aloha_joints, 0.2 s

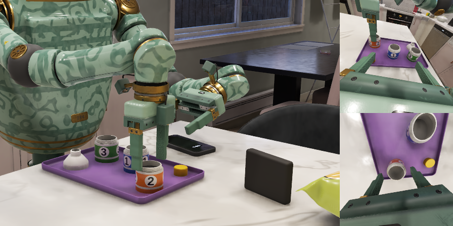R joints 79 16 -47 47 98 -131 -121, 634 -229 67, -1 -1 -100, -15 99 -1, 74. L joints 51 -1 -21 66 113 -102 143, 544 -57 89, -12 -93 -34, -99 13 -1, 110. Torso joints 338. Camera 1354 -1004 421, -63 73 -24, 75 66 2
[0.889, -0.010, -0.362, 1.160, 1.974, -1.777, 2.488, 1.00, 1.377, 0.273, -0.824, 0.828, 1.711, -2.281, -2.110, 0.67, 0.338]

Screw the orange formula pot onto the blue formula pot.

[0.888, -0.010, -0.362, 1.161, 1.974, -1.777, 2.488, 1.00, 1.344, 0.267, -0.826, 0.809, 1.648, -2.207, -2.168, 0.67, 0.338]
